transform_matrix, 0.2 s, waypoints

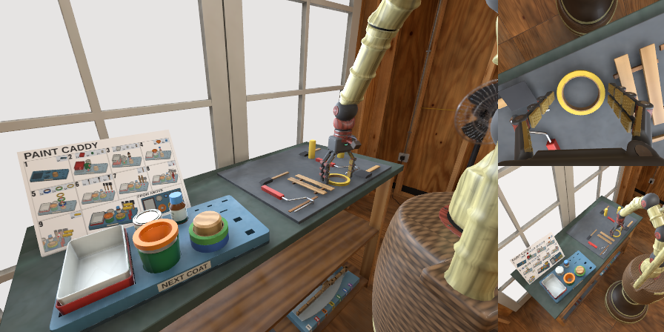R 562 -55 868, 1 0 -100, -3 100 0, 112. Base. Camera -153 516 1278, 89 -24 -38, -27 -96 -4
matrix: -0.999 -0.032 0.005 0.562 -0.032 1.000 -0.001 -0.055 -0.005 -0.001 -1.000 0.868; gripper: 0.112
base: 0.000 0.000 0.000

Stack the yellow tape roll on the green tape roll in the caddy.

matrix: -0.999 -0.032 0.007 0.562 -0.032 1.000 -0.001 -0.055 -0.007 -0.001 -1.000 0.869; gripper: 0.093
